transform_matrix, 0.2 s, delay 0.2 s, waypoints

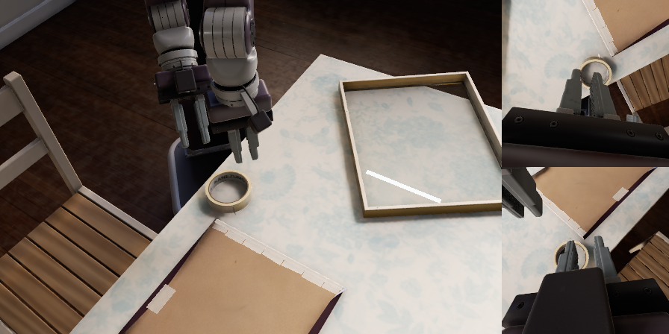R 508 -50 160, 74 1 -67, 10 -99 10, 26. L 575 30 173, 4 0 -100, 3 -100 0, 16. Camera 1122 -15 755, -66 6 -75, 19 98 -9
right matrix: 0.666 0.102 0.739 0.508 0.144 -0.990 0.006 -0.050 0.732 0.102 -0.674 0.160; gripper: 0.026
left matrix: 0.999 0.031 0.041 0.575 0.031 -1.000 0.001 0.030 0.041 0.000 -0.999 0.173; gripper: 0.016

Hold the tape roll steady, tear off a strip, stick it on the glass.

right matrix: 0.669 0.098 0.737 0.508 0.137 -0.990 0.007 -0.049 0.731 0.096 -0.676 0.148
left matrix: 0.999 0.032 0.042 0.575 0.032 -0.999 0.001 0.030 0.042 0.000 -0.999 0.160
